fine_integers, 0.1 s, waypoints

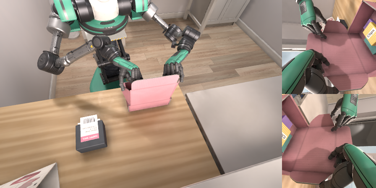R 637 -37 949, 69 -18 -70, 42 89 18, 41, tips 13 8 125, 16 83 126, 6 44 74, -10 41 66, -22 40 60. L 675 156 950, 72 -11 -69, -1 99 -16, 40, tips 13 -8 124, 15 -83 125, 6 -43 75, -10 -40 66, -21 -39 60. Base. Camera 963 -161 1447, -47 25 -84, 39 92 5
63706,-3652,94856,5922,22718,-29,4100,1299,756,12468,1559,8348,12557,608,4364,7429,-1000,4061,6588,-2155,3957,5959,67465,15649,94981,-927,23325,-1883,4014,1273,-787,12413,1523,-8254,12511,605,-4349,7452,-975,-4015,6604,-2142,-3897,5957,0,0,0

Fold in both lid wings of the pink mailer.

63611,-2298,94730,7190,22740,-444,3941,1554,965,12463,1476,8136,12571,688,4364,7445,-1005,4088,6604,-2130,3960,5965,67107,15099,94875,-2017,23432,-1457,4103,1651,-943,12420,1420,-8617,12513,606,-4355,7477,-977,-4017,6609,-2117,-3899,6015,-66,-43,1
